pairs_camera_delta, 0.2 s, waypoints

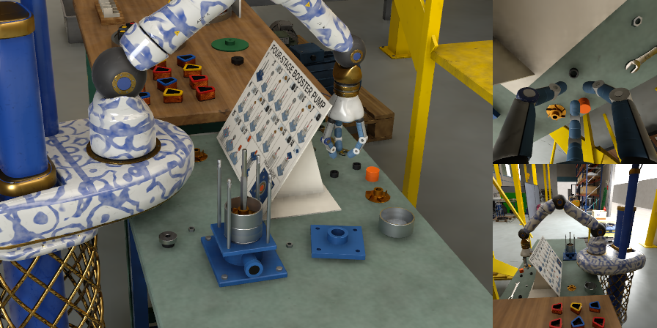R 228 -34 1954, -2 88 47, 81 -26 53, 30, tips 0 -23 147, 20 11 147, -20 12 147. Base. Camera 958, 2 -88 -47

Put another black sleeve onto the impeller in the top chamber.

position x=-10 y=+16 z=+5 rotation rx=+0.0 ry=-0.1 rz=+0.0 grip=-1 thumb thumb_x=+0 thumb_y=+1 thumb_z=+0 index index_x=+0 index_y=+0 index_z=+0 middle middle_x=+0 middle_y=+0 middle_z=+0 | base forward=+0 left=+0 turn_left=+0.0
